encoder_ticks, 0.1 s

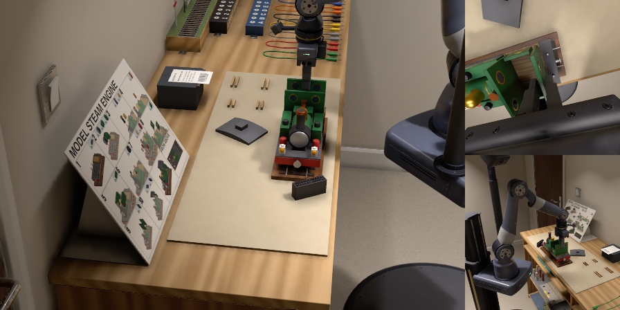R joints -49 25 96 0 60 0, 324 301 995, 0 -1 -100, 75 -66 0, 13. Torso joints 517. Base. Camera -1067 1407 1904, 71 -45 -54, -54 -84 0
1494,2331,3137,2048,2729,2045,13,517,0,0,2048

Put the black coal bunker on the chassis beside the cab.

1493,2301,3117,2048,2772,2041,13,517,0,0,2048
